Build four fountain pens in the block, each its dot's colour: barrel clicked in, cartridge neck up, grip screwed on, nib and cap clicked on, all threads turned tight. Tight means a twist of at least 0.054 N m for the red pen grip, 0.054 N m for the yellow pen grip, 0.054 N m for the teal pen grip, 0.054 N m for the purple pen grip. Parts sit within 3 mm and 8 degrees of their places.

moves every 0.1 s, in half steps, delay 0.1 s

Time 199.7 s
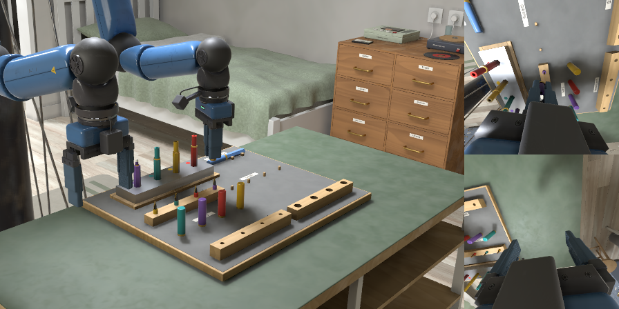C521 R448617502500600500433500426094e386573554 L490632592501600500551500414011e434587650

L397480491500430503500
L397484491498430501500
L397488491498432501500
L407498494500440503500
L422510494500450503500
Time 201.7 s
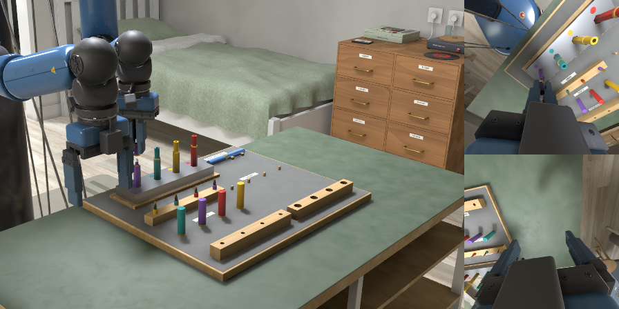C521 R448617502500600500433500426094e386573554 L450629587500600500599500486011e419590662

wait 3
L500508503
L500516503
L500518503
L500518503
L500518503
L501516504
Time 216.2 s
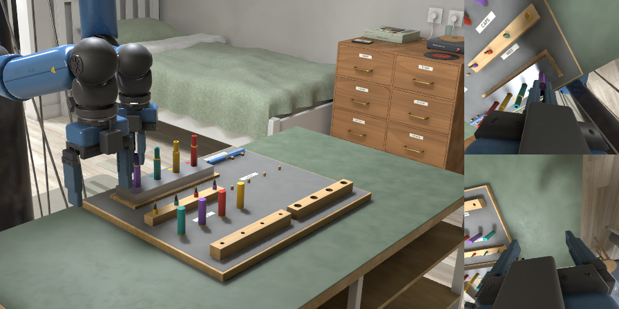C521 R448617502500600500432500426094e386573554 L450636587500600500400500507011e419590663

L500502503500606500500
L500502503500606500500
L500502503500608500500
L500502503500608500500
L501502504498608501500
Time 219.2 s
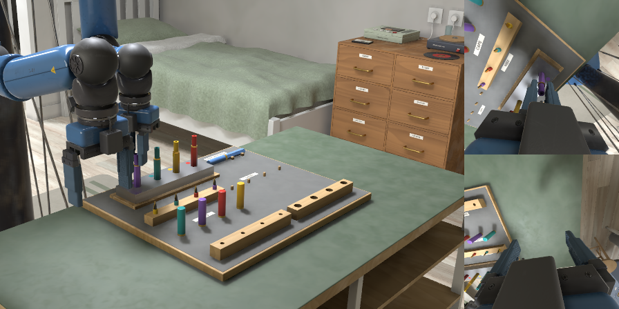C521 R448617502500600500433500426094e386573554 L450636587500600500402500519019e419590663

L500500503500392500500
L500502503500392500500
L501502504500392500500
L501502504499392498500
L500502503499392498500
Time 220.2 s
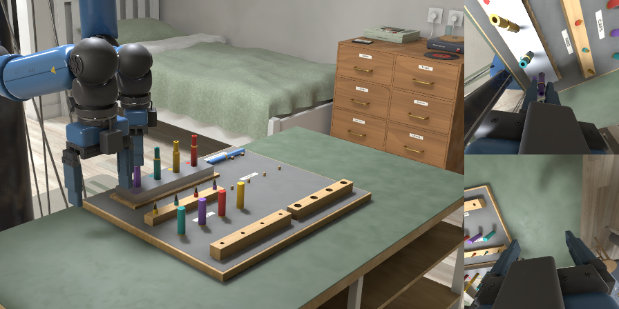C521 R448617502500600500433500426094e386573554 L450636587500600500527500404019e419590663

L500500503498400501488
L500502503500442500500
L501502504500492500500
L501502504500546500500
L500502503500588500500
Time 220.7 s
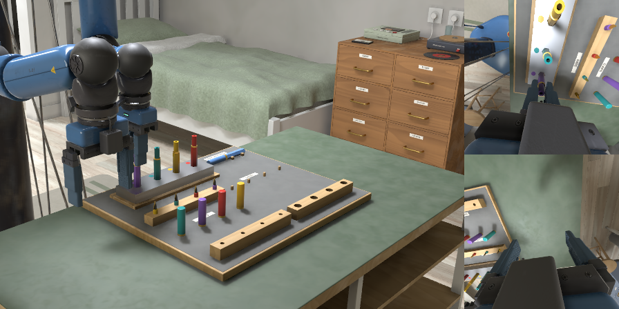C521 R448617502500600500433500426094e386573554 L450636587500600500569500428012e419590663

L500502503500606500500
L500502503500606500500
L500502503500606500500
L500502503500608500504
L501502504500608500500
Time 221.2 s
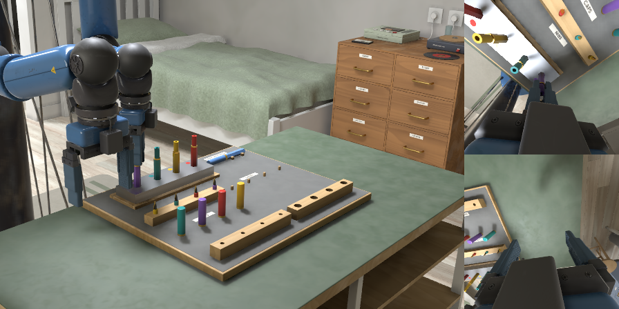C521 R448617502500600500433500426094e386573554 L450636587500600500469500405011e419590663

L501502504500608500500
L501502504500608500500
L501502504500606500500
L501502504500606500500
L501502504500608500500
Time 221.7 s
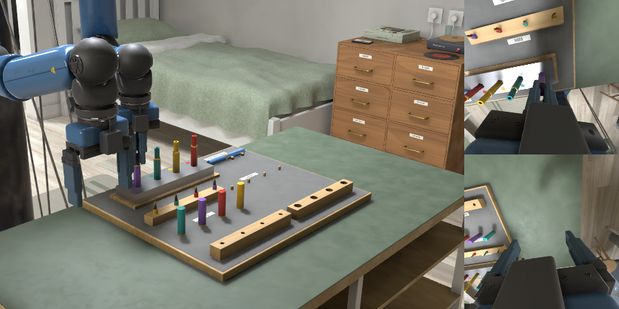C521 R448617502500600500432500426094e386573554 L450636587500600500406500467011e419590663

L500502503500608500500
L500502503500608500500
L501502504500608500500
L501502504500606500500
L501502504500606500500
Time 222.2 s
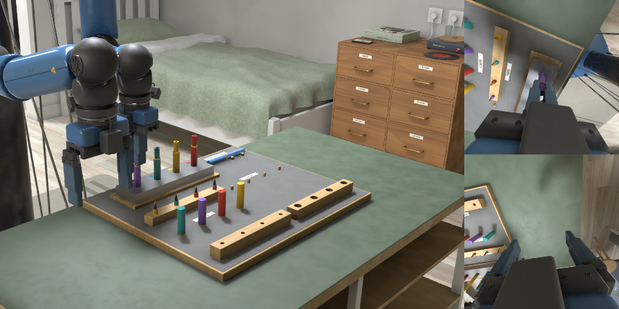C521 R448617502500600500433500426094e386573554 L450636587500600500429500570011e419590663

L501502504500608500500
L501502504500608500500
L500502503500608500500
L500502503500608500500
L500502503498608501500
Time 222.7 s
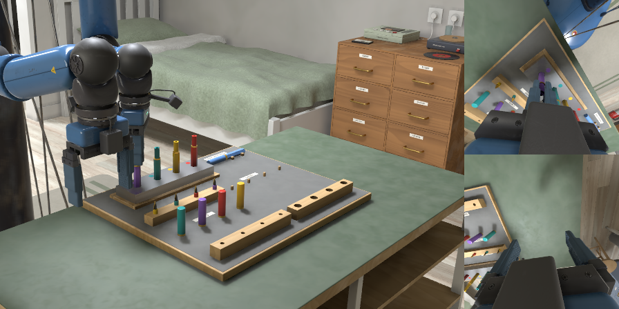C521 R448617502500600500433500426094e386573554 L450636587500600500511500599012e419590663

L501502504498608501500
L501502504499600498500
L500502503499564498500
L500502503
hold
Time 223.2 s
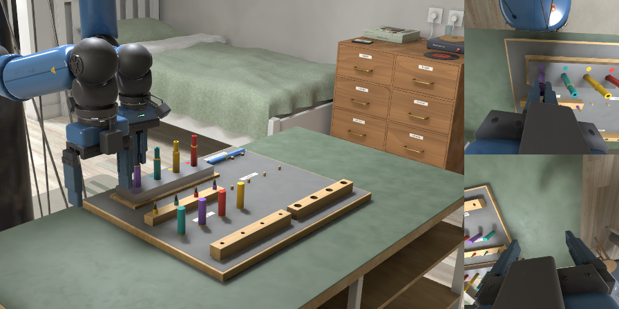C521 R448617502500600500433500426094e386573554 L450636587500600500578500562011e419590663

hold
L501502502500500500515
hold
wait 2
L501502504
hold
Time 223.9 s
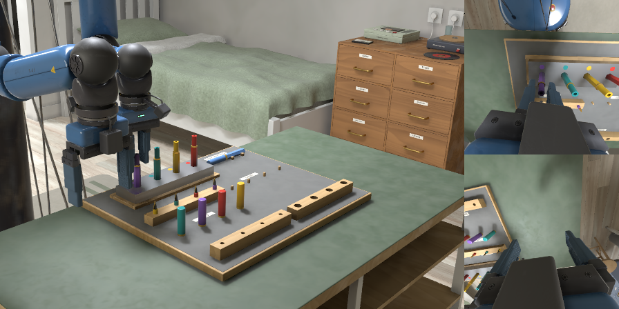C521 R448617502500600500433500426094e386573554 L450636587500600500578500562026e419590663

hold
hold
L500488503500490500500
L501474502500472500500
L503462497500442500500
L505458491500414500500
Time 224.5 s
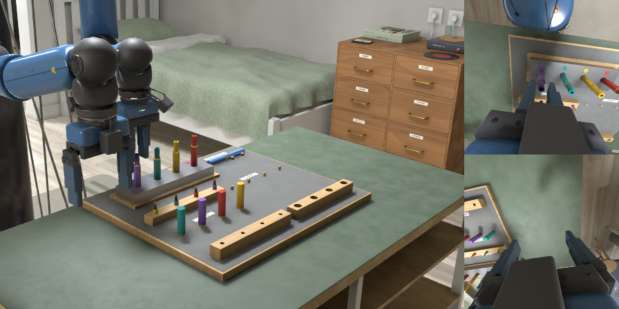C521 R448617502500600500433500426094e386573554 L450632587500600500568500573026e419590663

L512460480498398501500
L516468472498394501500
L519480463501392502500
L523496458501392502500
L523508455500392500500
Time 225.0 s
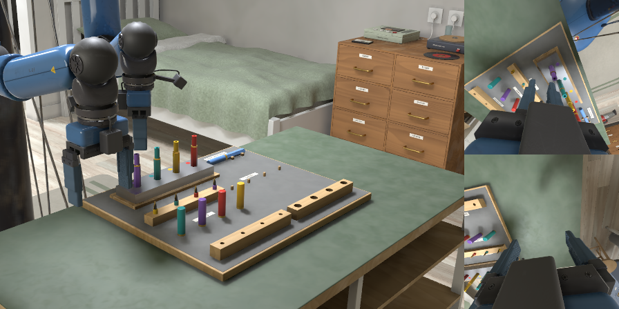C521 R448617502500600500433500426094e386573554 L454623579500600500478500598026e423589654

L520516458500392500500
L519524461500392500500
L519528463500392500500
L519532466500392500500
L517534468499392498500
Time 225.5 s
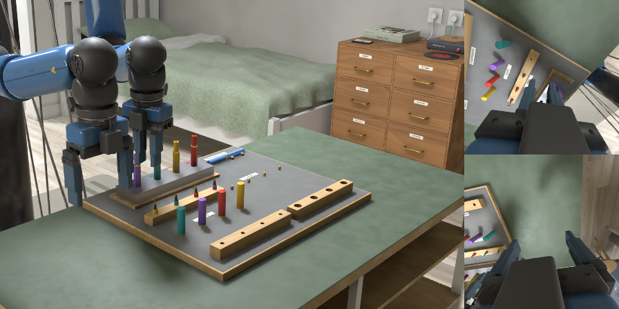C521 R448617502500600500433500426094e386573554 L460629567499600500405499532026e428586643

L514538470499392498500
L512540474500394500500
L511540478498402501500
L509538485497414500500
L505532493499444498500
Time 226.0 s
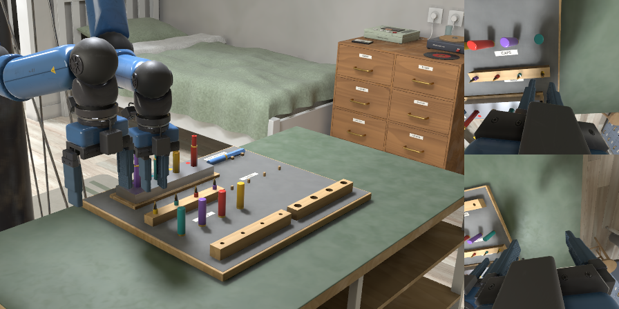C521 R448617502500600500433500426094e386573554 L463639559499600500420500440026e432583635

L503524500500474500500
L500514503
hold
hold
hold
hold
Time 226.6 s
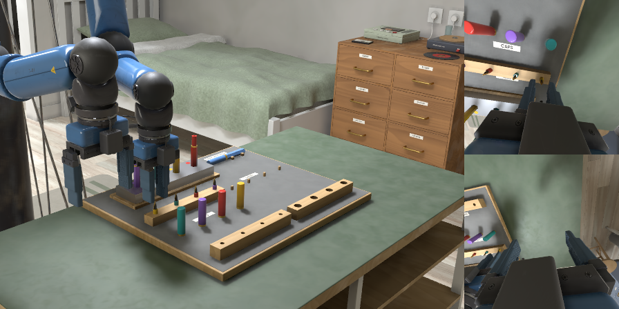C521 R448617502500600500433500426094e386573554 L464644558500600500432500426026e432583634

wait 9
L500518503
L500536503
L500538503
L500530503
L500518503
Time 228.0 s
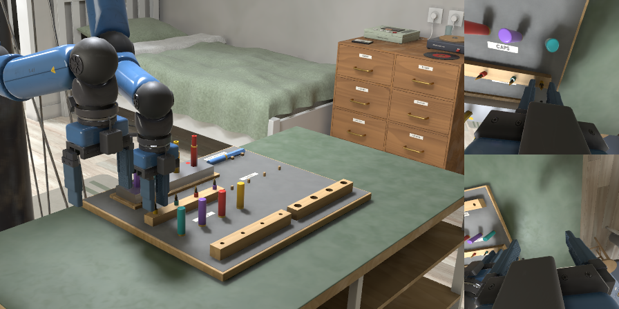C521 R448617502500600500433500426094e386573554 L464650558500600500432500426026e432583634

hold
hold
L499500506499500498474
hold
hold
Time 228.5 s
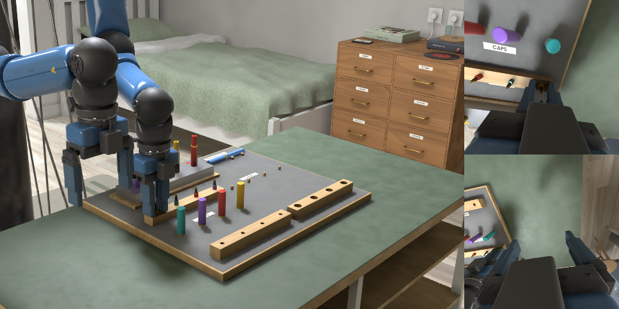C521 R448617502500600500433500426094e386573554 L464652558500600500432500426026e432583634

hold
hold
hold
hold
hold
L500488503
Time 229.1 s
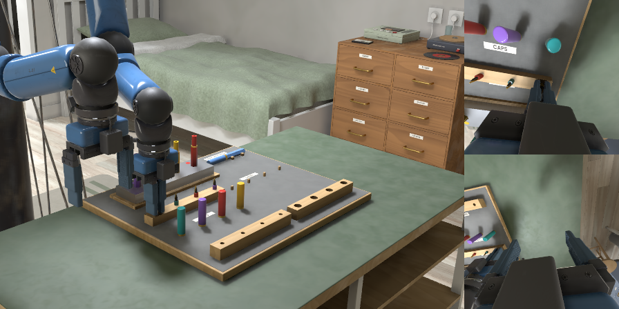C521 R448617502500600500433500426094e386573554 L464652558500600500432500426008e432583634

L501472507
L502454524
L504444546
L508442566
L511446579501500502500
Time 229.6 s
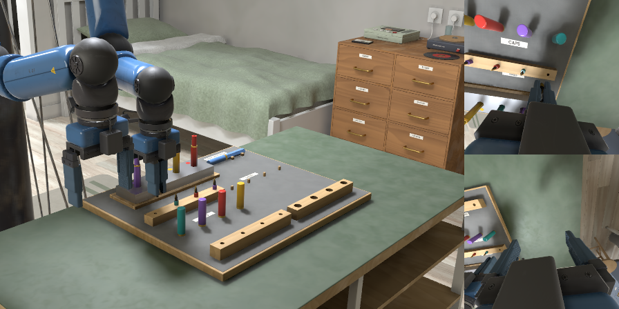C521 R448617502500600500433500426094e386573554 L464641564500600499432500426008e431585639

L512450586
L512456591
L512460594
L512464594
L512470596
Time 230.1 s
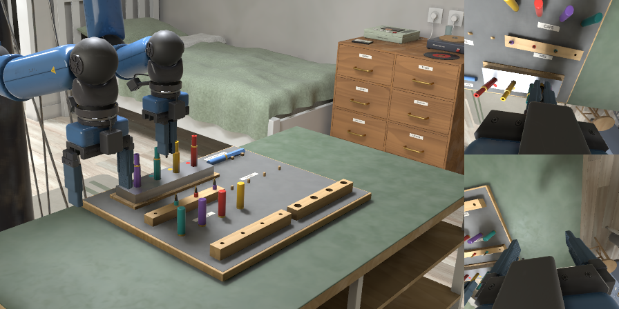C521 R448617502500600500433500426094e386573554 L467627587500600499432499426008e426589654

L512478596
L512492586
L510506572
L505516547
L503520523
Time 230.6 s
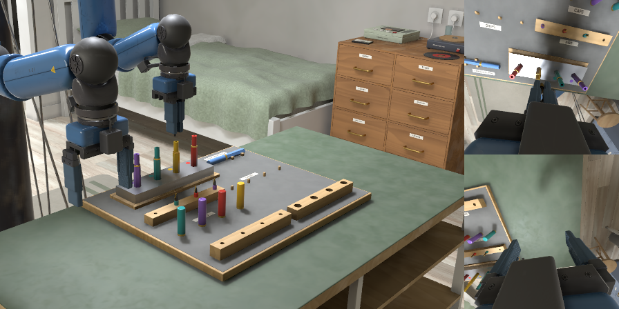C521 R448617503500600500433500426094e386573554 L470624608500600500432499426008e418590666

L502516509
hold
hold
hold
hold
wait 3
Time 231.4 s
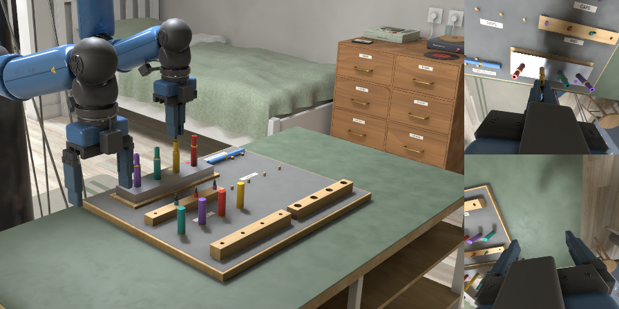C521 R448617502500600500433500426094e386573554 L470626610500600500432500426008e416590667

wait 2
L503506503
L503510503
L501512502
L500512503
L501512504
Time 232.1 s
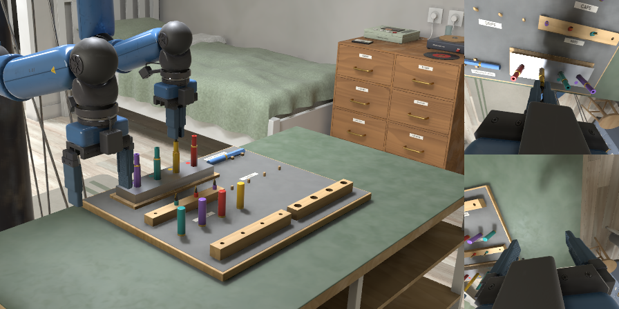C521 R448617502500600500433500426094e386573554 L470628609500600500432500426008e416590667

L501512504
L501512504
L501512504
L501514504
L501518504
